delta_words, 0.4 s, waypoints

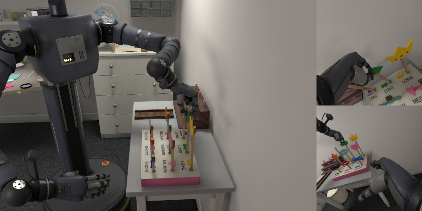R -232 593 642, 30 46 84, 95 -8 -29, 96, tips 15 -12 123, 21 106 124, 4 106 125, -13 107 122, -28 104 102. L 116 484 872, 11 99 1, -99 11 -2, 3, tips 15 -34 124, 16 -60 125, 7 -45 62, -10 -43 56, -22 -42 51. Base. Camera 719, 0 46 89, 100 1 0

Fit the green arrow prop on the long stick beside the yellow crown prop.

R right 1 down 1 near 1 tipaway 0 L right 5 down 1 away 1 tipaway 0 close 3t501490497i502511497m500500500r500500500l500500500 B500500500
